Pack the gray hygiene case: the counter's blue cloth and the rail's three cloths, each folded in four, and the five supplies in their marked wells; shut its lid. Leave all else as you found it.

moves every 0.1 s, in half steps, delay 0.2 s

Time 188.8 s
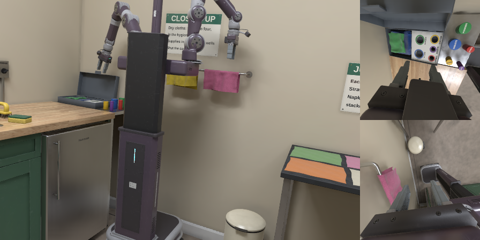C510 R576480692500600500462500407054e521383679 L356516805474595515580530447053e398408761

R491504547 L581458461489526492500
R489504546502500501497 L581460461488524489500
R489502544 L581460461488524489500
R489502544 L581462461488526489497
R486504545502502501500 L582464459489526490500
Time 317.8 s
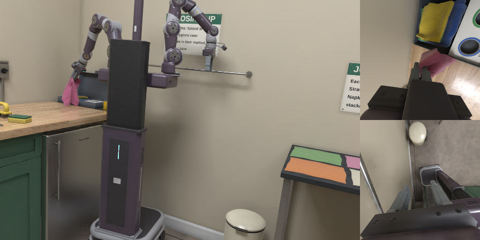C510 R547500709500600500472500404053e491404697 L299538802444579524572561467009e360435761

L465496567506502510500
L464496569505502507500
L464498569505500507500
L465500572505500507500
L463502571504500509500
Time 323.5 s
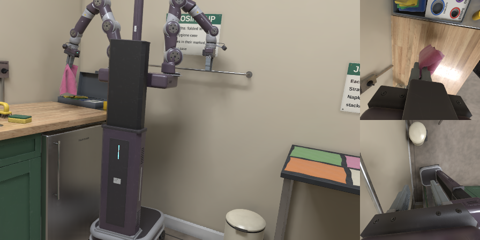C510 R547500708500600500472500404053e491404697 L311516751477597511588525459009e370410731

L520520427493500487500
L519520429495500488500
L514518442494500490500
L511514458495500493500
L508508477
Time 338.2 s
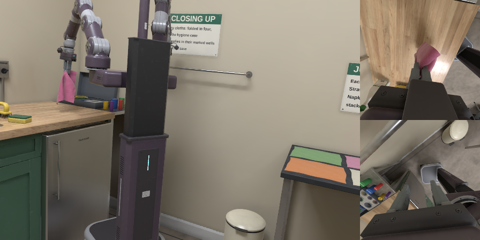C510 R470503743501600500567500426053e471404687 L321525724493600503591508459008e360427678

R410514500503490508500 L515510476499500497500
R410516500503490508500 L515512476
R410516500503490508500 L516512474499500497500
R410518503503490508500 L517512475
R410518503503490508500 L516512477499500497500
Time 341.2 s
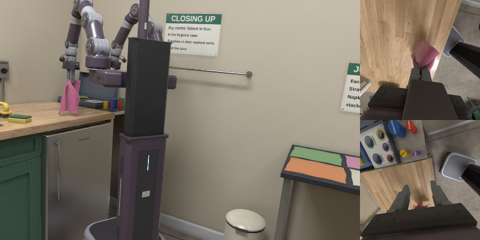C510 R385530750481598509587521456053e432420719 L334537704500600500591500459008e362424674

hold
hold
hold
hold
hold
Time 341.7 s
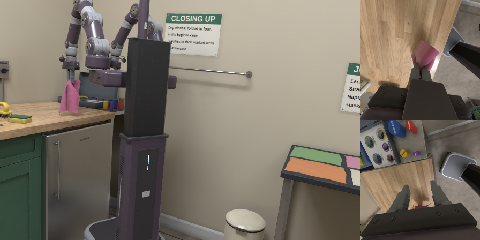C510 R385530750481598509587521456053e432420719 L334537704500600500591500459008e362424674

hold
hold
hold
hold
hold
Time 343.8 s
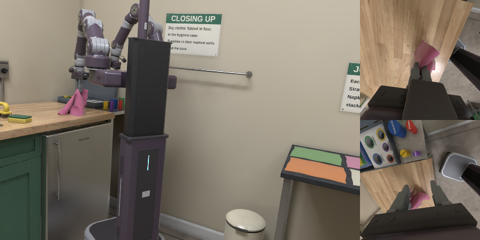C510 R385530750481598509587521456053e433420719 L340554729500600500591500459008e362441693

L505532530
L503532529
L502532526
L500534525
L499536524
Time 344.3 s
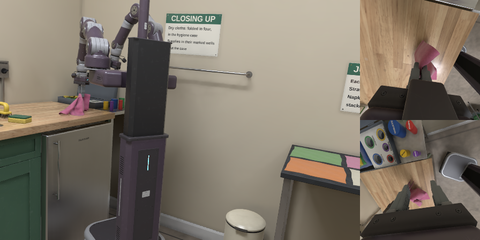C510 R385530750481598509587521456053e433420719 L341563737500600500591500459008e361451699

L497536523
L496538521
L495538518
L493540514
L491538513
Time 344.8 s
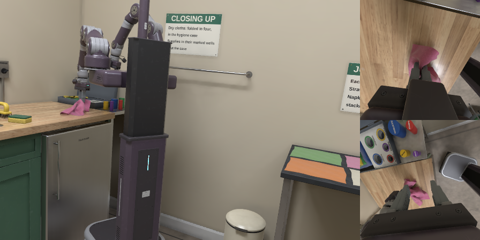C510 R385530750481598509587521456053e433420718 L340573743500600500591500459008e360463703

L493532510
L495522504
L499510502
L500502500500500500500
hold
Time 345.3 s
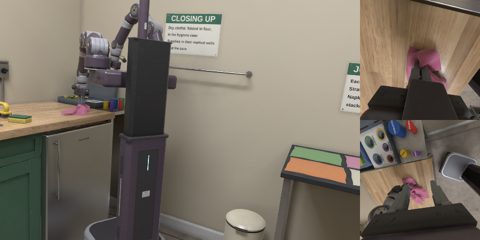C510 R385530750481598509587521456053e433420718 L338581745500600500591500459008e359471704

hold
R501498498 L501496498500500500510
L501496498500500500519
L501496498
L501496498
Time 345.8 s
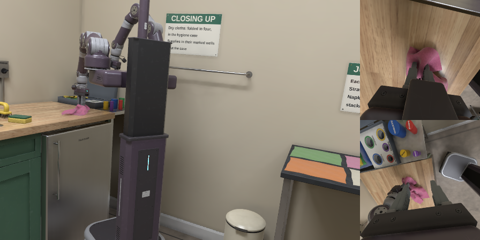C510 R385530750481598509587521456053e433420718 L338581745500600500591500459027e359471704

hold
hold
hold
L503484499
L502468496500500500503
L503450495
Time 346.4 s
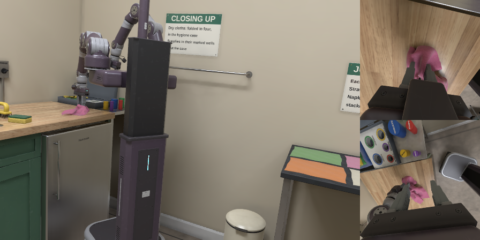C510 R385530750481598509587521456053e433420718 L338581745500600500591500459027e359470704

L502442492500500500506
L506442485
L507446474500500500508
L510450460
L513454448500500500506
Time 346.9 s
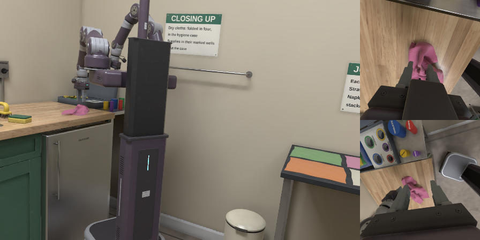C510 R385530750481598509587521456053e433420718 L338568743500600500591500459045e361457701

L514462442
L515470440498500499504
L513476439
L512480438498500499504
L510484438
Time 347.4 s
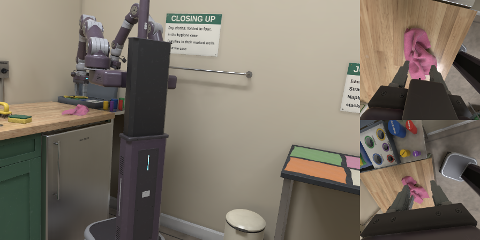C510 R385530750481598509587521456053e433420719 L341558730500600501591500459055e362443693

L510486438
L510490446
L508494459
L505498478
hold
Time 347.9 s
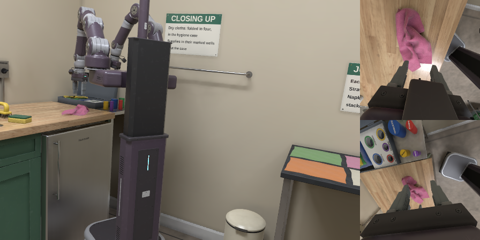C510 R385530750481598509587521456053e433420719 L344555715500600501591500459059e362436687

hold
hold
R502502496498504499500 L496504491
R500506496496508498500 L489512483500498500495
R498512495496512498500 L479522476500496500500
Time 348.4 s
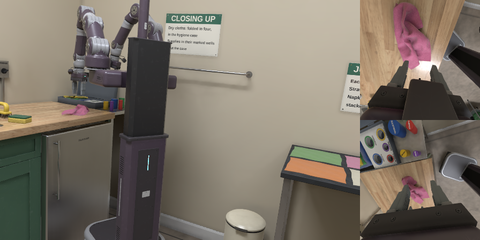C510 R385530750481598509587521456053e432420719 L344555714500600500591500459059e361436686

R495516493495516497500 L474526473500494500490
R494520490496520495500 L472530472500494500500
R495522488496520495500 L472534472499494502487
R494524486496520495500 L474534473501494503500
R493526483493522496500 L476534472502494501500
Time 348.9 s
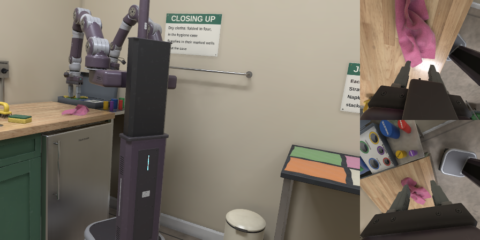C510 R383534749485599507581516443053e428424720 L337562708501600500593499462045e354441685

R492528480494528495500 L477536475500494500500
R490530477494530495500 L477540475
R488530476494530495500 L482540479499496502500
R488528476494532495500 L488540485
R489526478495532493500 L495540493
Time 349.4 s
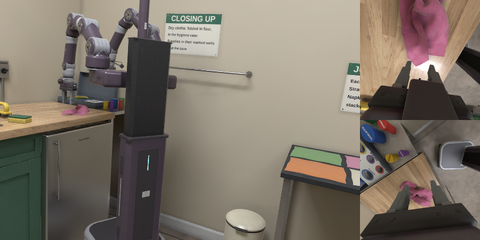C510 R381542744491600504566509425053e421429720 L330572701501600500594499467046e346450684

R490522479494530490500 L499538497502498501500
R493516483495524493500 L503530499
R495510488496516495500 L503520499
R498504495499508497500 L503510499
hold
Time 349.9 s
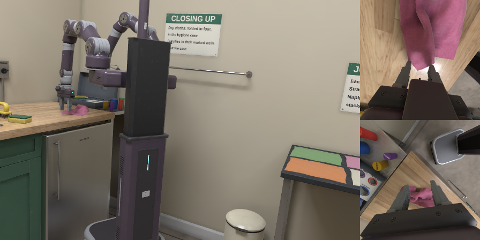C510 R377548739499600501545501411053e415435719 L329582700500600500595500469046e343458686

hold
hold
R503500499
hold
L503502499
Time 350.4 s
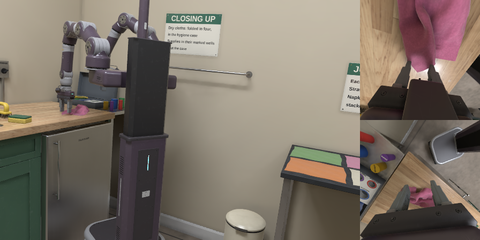C510 R377549739500600501543501410053e415435719 L329583700500600500595500469046e343459686

L503506499
L503510499
L503512499
L503512499500500500497
L503510499
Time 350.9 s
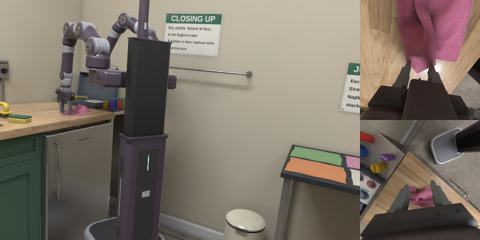C510 R377549739500600501543501410053e415435719 L329585700500600500595500469046e343461686

hold
hold
hold
hold
L502500501500500500496
hold
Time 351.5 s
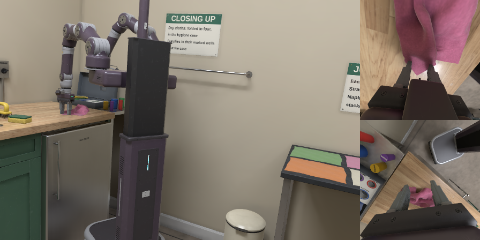C510 R377549739500600501543501410053e415435719 L329587700500600500595500469042e343462686

hold
hold
R503498499 L501500498499500502494
hold
hold
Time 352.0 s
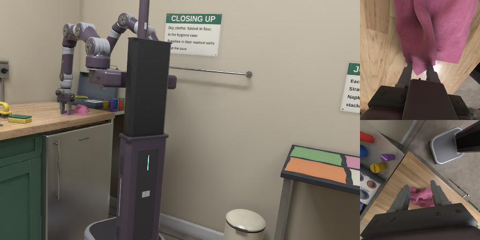C510 R377549739500600501543500410053e415435719 L329587700500600500595500468033e343462687

L503500499
L503500499500500500494
hold
hold
hold
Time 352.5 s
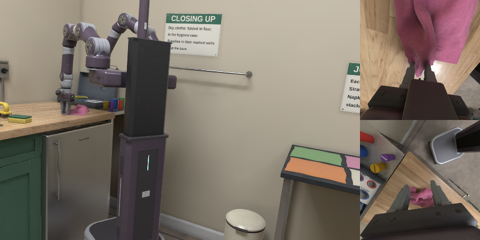C510 R377549739500600501543501410053e415435719 L329587700500600500595500468027e343462687

L503500499500500500495
hold
hold
hold
L503500499500500500494
hold
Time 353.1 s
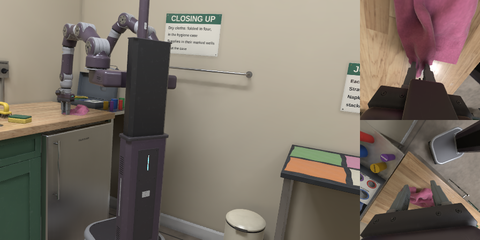C510 R377549739500600501543501410053e415435719 L329587700500600500595500468022e343462687

hold
hold
L501500498499500502495
hold
hold
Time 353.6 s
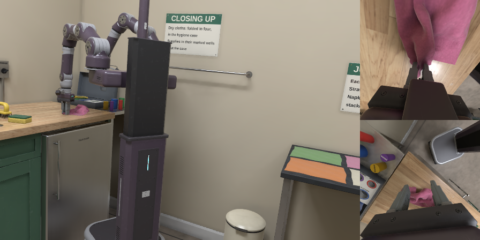C510 R377549739500600501543501410053e415435719 L329587700500600500595500468011e343462687

L502500501
L502500501500500500497
L503500499500500500504
hold
hold
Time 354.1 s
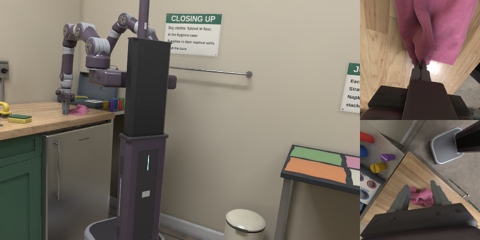C510 R377549739500600501543501410053e415435719 L329587700500600500595500468005e343462687

L503500499500500500495
hold
hold
hold
L499492497
L495484493
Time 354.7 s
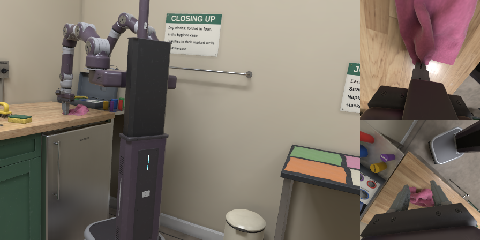C510 R377549739500600501543501410053e415435719 L329587700500600500595500468002e343462687

L489478490
L485476485
L482478482500502500500
L480480483
L476484481500502500500
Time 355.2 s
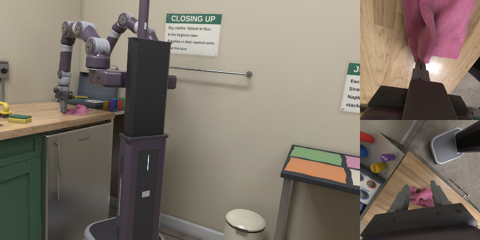C510 R377549739500600501543500410053e415435719 L326582697500600500595500468002e341458683

L473486479500502500500
L471488478
L468490479499502502500
L473494482499504502500
L481496485
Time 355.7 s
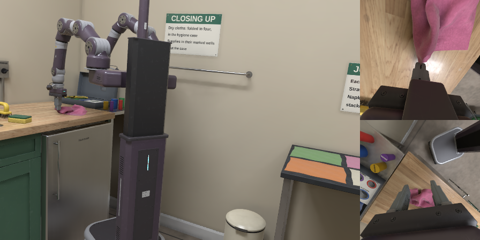C510 R377549739500600501543500410053e415435719 L318579692500600500594500466002e337456678

hold
L499498497
L503498499
hold
hold
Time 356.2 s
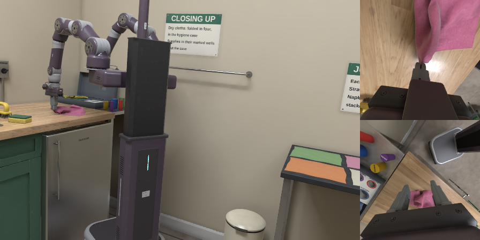C510 R377549739500600501543500410053e415435719 L315579690500600500594500465002e336456676

hold
R495504488500504500497 L503498499501500498500
R487510477500510500500 L503498499503500495500
R477516466499514502500 L503498499503500490500
R470522457499516502500 L503496499504500488500
R468526454500518500500 L501496498504500488500
R466526453500520500500 L501496498504500488500
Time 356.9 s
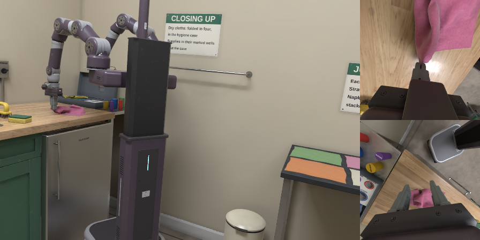C510 R373551733500600500537500407050e411438716 L315579690505600501594496465002e334457674

R468528454499520502500 L503498499502500488500
R469530455499520502497 L502498501502500488500
R469530455499520502500 L502496501504500488500
R468530457499518502500 L503496499505500487500
R468530454500516500500 L503498499505500487500
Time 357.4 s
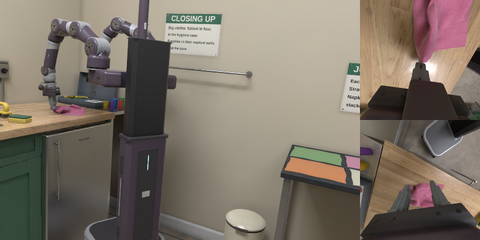C510 R364559722500600500519500402047e403447709 L315578690516599504593487465002e332459672

R465530450500516500500 L503498499504500484500
R461532448499516502500 L502498501504500484500
R461532448499516502500 L500496500506500485500
R467536456499516502497 L503498499506500485500
R474538464499516502500 L503496499504500484500
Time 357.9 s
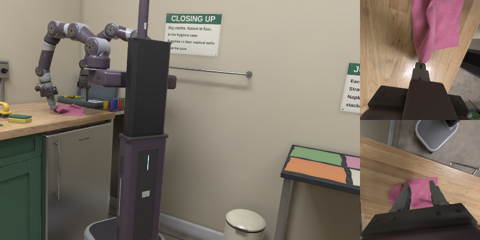C510 R354568709501600500504500400047e397458701 L314578690529595508590476464002e328463669

R485544477499512502500 L502496501504500484500
R496548491501508503500 L503498499504500488500
R501544498 L504498500502500492500
R503534499 L504498500501500494500
R504518500
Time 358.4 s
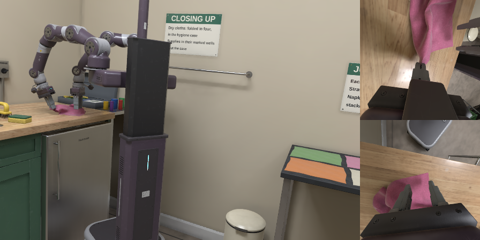C510 R348580702501600501493501400044e393469698 L314578689540591511586466463002e326468667

R503506499
hold
hold
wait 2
L504498500
R504498500
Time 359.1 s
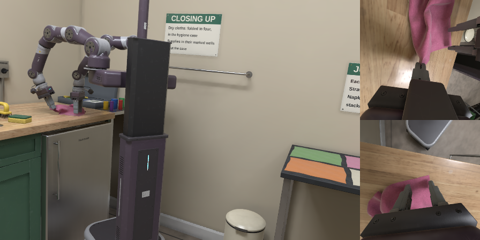C510 R348584702500600500493500400044e393472698 L314578690542590512586465463002e325468667

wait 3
R504500502
R504506502
R505510503
R508514502
R508512502
R506508501
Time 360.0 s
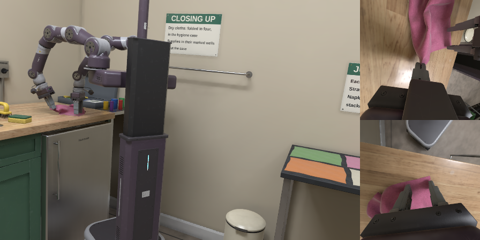C510 R349585703500600500493500400044e393473698 L314578690542590512586465463002e325468667

R504504502
hold
hold
hold
hold
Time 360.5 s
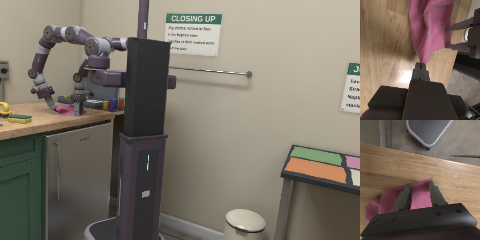C510 R349587703500600500493500400044e392474698 L314578690542590512586464463002e325468667

R503500499
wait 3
R503500499
R503502499
hold
hold
R503502499500500500495
hold
hold
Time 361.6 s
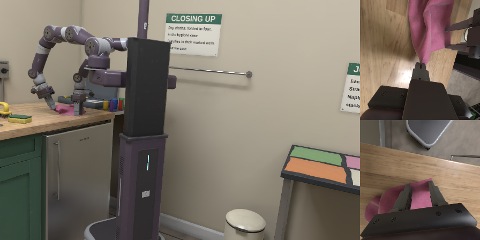C510 R349588703500600500493500400041e392475698 L315578690542590512586465463002e325469667

hold
R503502499500500500494
hold
hold
hold
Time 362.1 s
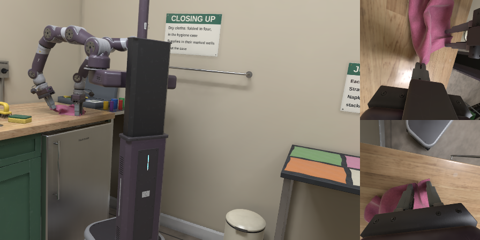C510 R349588703500600500493500400033e392475698 L315578690542590512586465463002e325469667

R504502500500500500494
hold
hold
hold
R504502500500502500495
hold
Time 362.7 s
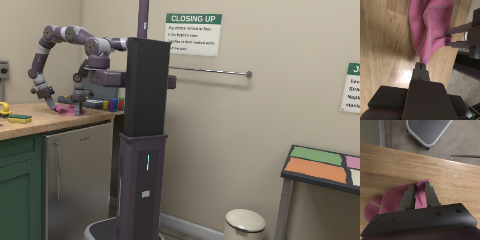C510 R349588703500600500494500400027e392475698 L315578690542590512586465463002e325469667

R503502499500500500500
hold
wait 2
R504502500500500500494
hold
hold
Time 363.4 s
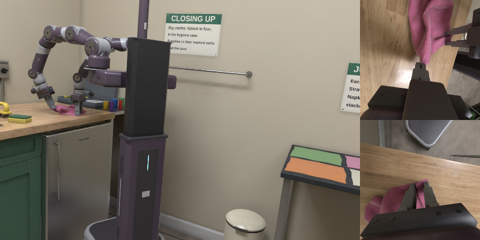C510 R349588703500600500493500400021e392475699 L315578690542590512586465463002e325469667

hold
R504502500500500500494
hold
hold
hold
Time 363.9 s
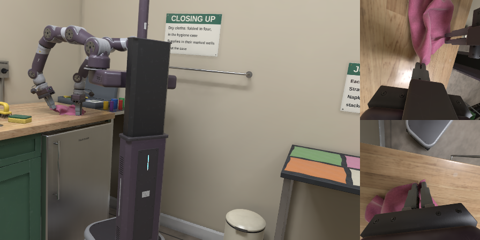C510 R349588703500600500493500400011e392475699 L315578690542590512586465463002e325468667

R503502499500500500497
R503502499500500500504
hold
hold
R504502500500500500490
hold
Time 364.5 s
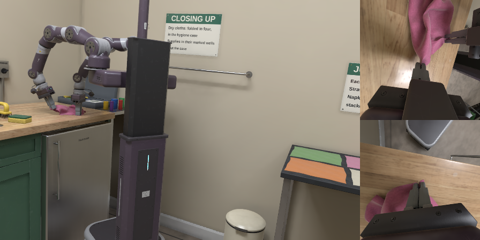C510 R349588703500600500493500400005e392475699 L315578690542590512586465463002e325468667

hold
hold
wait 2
R506488505500496500500 L507490499498498504500
R511472510500488500500 L512480499495494509500
R513452518500480500500 L518466500492492516500
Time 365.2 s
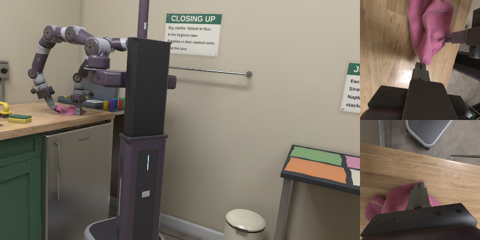C510 R350587703500600500495500400002e393474699 L315578690541590511586465463002e326467667

R519442524500474500500 L522458500490490520500
R523440530500470500500 L526456502491488518500
R523444534501468498500 L529456504493486514500
R521448538501468498500 L529458506492486511500
R523452539500468500500 L528458508492486511500
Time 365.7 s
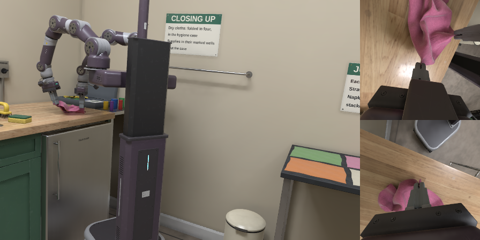C510 R354574710500600500518500402002e396461703 L320568690527596508594476475002e334452669

R525452542500468500500 L531458509492486511500
R527452543501468498500 L534454509494484512500
R526450541501468498500 L534452509494484511500
R525448538500468500500 L534452509494484511500
R523446539500468500500 L537452508494484511500
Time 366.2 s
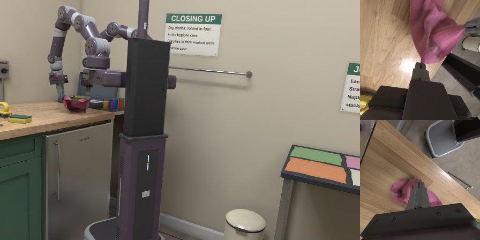C510 R359561721500600500546500411002e402449709 L327557693515599505598486489002e344438671

R523444539502468501500e514482512 L538448509495484509500e546450503
R524444537501468498500 L540446510495482509500
R524440537500470500500 L540446510495482509500
R524440535500470500500 L541444508495482509500
R522440532500470500500 L541442508495482509500
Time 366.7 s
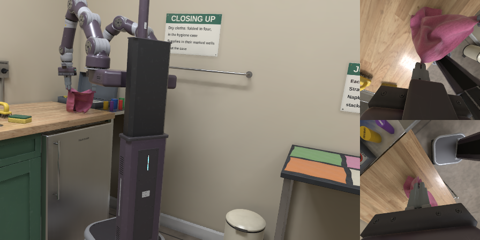C510 R365547731500600500569500428002e410439714 L337544695505600502600495505002e358425671

R519442528500472500500 L540442505496484507500
R518440525500474500500 L539442502498486504500
R518440521501476498500 L538440501500488500500
R518440518501478498500 L536442501500490500500
R515452515500482500500 L531452500498492499500
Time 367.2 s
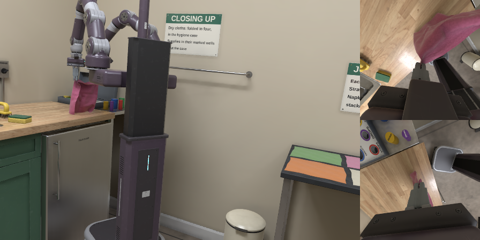C510 R369531738500600500585500447002e419430715 L347529697499600500598500518002e372414665

R511464510500488500500 L523464499498492499500
R506480505500494500500e504486502 L513480500e510494489
hold
hold
hold
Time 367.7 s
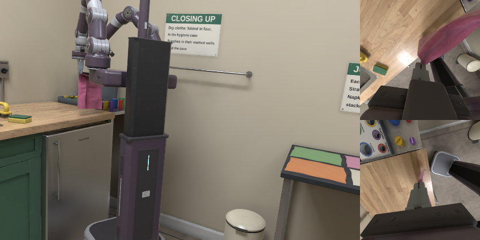C510 R371524741500600500589500455002e422425716 L352521697500600500597500523002e378411660

L502498496
hold
hold
R502498496
hold
